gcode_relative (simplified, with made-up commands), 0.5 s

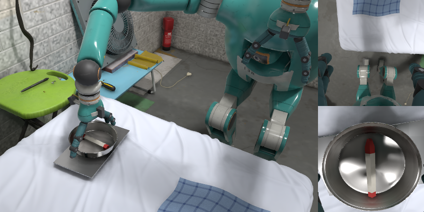R 626 -378 46, 0 1 -100, -100 0 0, 126, tips 0 -91 135, 12 90 136, -12 90 136. L 435 62 352, 0 0 -100, 0 -100 0, 126, tips 0 75 145, 12 -74 147, -12 -74 147. Camera 1195 126 718, -73 -36 -59, -48 87 6

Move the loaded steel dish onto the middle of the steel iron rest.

T1 G91 G1 X0.7 Y0.3 Z69.1
